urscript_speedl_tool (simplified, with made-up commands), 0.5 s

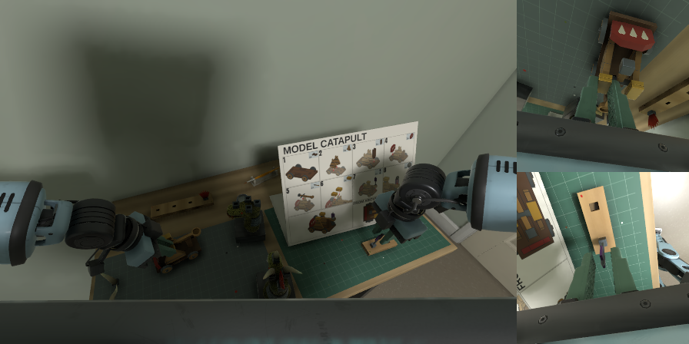R 328 564 295, 0 100 1, 29 1 -96, 21. L -228 557 256, 34 92 20, -51 1 86, 14. Base. Camera 643, 0 73 68, 100 0 0

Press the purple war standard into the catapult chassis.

right: speedl(in_tool([0.001, 0.000, 0.000, 0.00, 0.00, 0.00]), a=5)
right: rq_move(255)
left: speedl(in_tool([0.000, 0.000, 0.000, 0.00, 0.00, 0.00]), a=5)
left: rq_move(255)
set_base([0.000, 0.000, 0.000])
